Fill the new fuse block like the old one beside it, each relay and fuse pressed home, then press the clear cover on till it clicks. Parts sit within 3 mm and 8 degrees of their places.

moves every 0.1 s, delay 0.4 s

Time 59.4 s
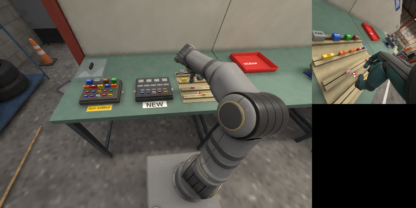C552 R554606372503600502592497539013t514522590i514557591m506537563e544549281

R514500499500523501500
R514500499500523501500
R514500499500522501500
R513500499500521501500
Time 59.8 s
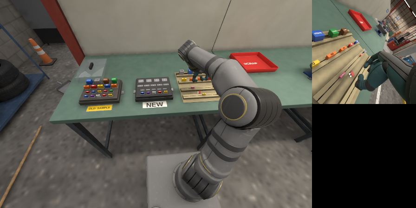C552 R558606372502600500599498513013t514522590i514557591m506537563e549552288

R509500499500515501500
hold
hold
hold
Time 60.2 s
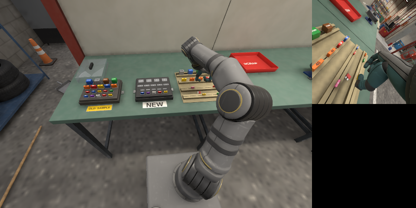C552 R564606371500600500599500484013t514522590i514557591m506537563e551556295

hold
R501511500
R501522500
R501531500e506504504
R500534500e507505505
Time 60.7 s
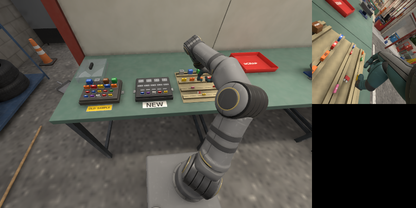C552 R565606371500600500597500477013t514522590i514557591m506537563e552557297

R500534500
R500532500
R500522500500500500500
R500512500
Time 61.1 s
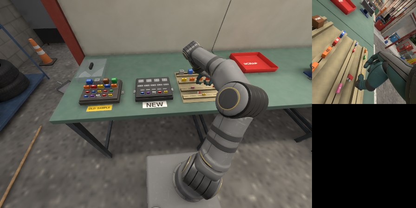C552 R565615371500600500597500477013t514522590i514557591m506537563e553558298

hold
hold
hold
R500504500
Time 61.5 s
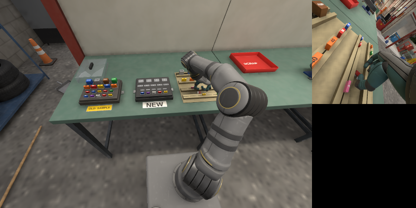C552 R565623371500600500597500477013t514522590i514557591m506537563e554560299

R499508500
R499510500
R500509500
hold
R500503500
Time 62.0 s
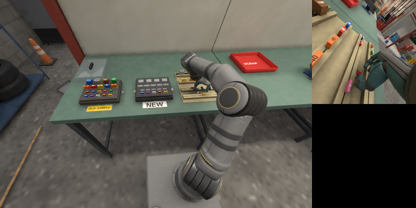C552 R565624371500600500597500477013t514522590i514557591m506537563e554560299

hold
hold
hold
hold
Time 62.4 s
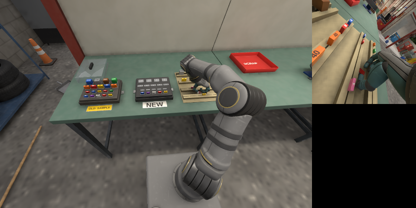C552 R564627371500600500597500477013t514522590i514557591m506537563e555560300

R501502501t501500500
hold
R500503500
R500503500
R500503500
R500503501t502500501
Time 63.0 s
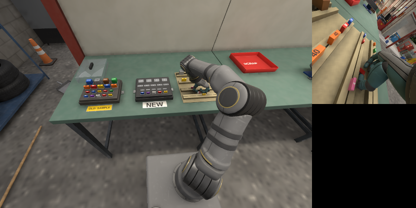C552 R564627371500600500597500477012t514522590i514557591m506537563e555560300

R500504501
R500500501
Rm499499499
hold
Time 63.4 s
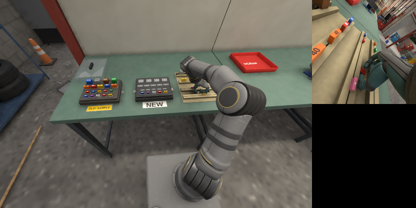C552 R564628371500600500597500477012t514522591i514557591m506537563e555560300

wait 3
Rt501502500i500498501
Rt500505500i500495501
R501501501i500495500
Ri501495500
Rt501500500i501495500
Rt500498499i500498499
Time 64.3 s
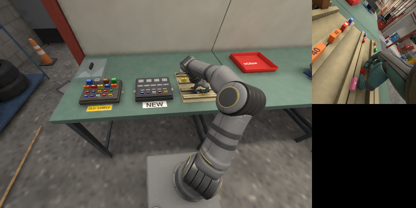C552 R564628371500600500597500477011t514523591i514556592m505536562e555560300

Rt500501498i500497498m501501499
Rm501500497
R500501500t501504498i500497499
Rt501503499m500500497
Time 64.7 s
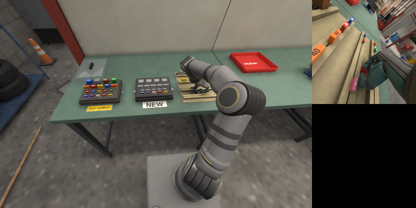C552 R565628371500600500597500477005t514526591i515551592m505536562e555561300

Rm500500497
hold
Rm500500498
Rm500501498
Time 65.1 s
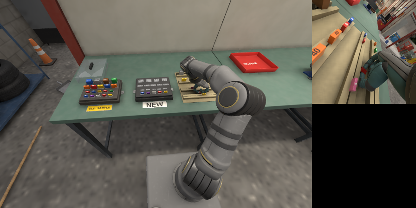C552 R565628371500600500597500477005t514526590i515550591m506536559e555561300

hold
hold
R500502500
R500501500
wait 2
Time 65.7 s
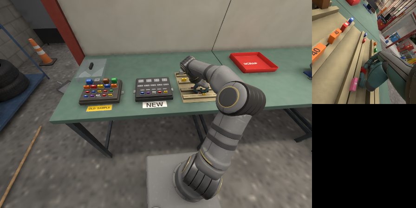C552 R565628371500600500597500477005t514526590i515550591m505537555e555561300

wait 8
R500497500
R500494500
R500490501t501503499
R500489501t501502500i500498500
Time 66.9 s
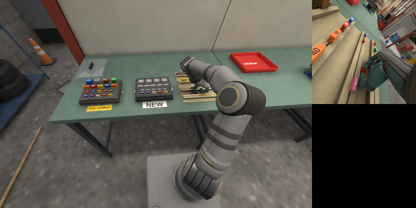C552 R565628371500600500597500477005t514526590i515550591m505537555e555561300

R500491500t501501500m500500501
hold
Rt500503499i500497499
hold
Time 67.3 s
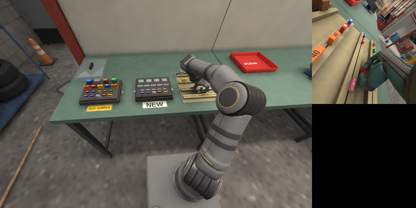C552 R564626371500600500597500477005t514526590i515550591m505537555e554560300

hold
R501491500t500504499i501497499
R501483500
R500484500i501496498m500500499
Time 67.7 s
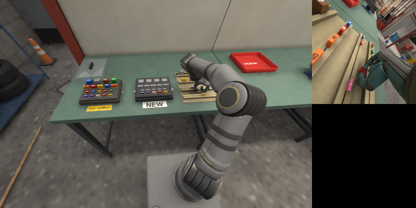C552 R564624371500600500597500477005t515526591i515550592m505537556e554560299

R500490500
hold
hold
hold
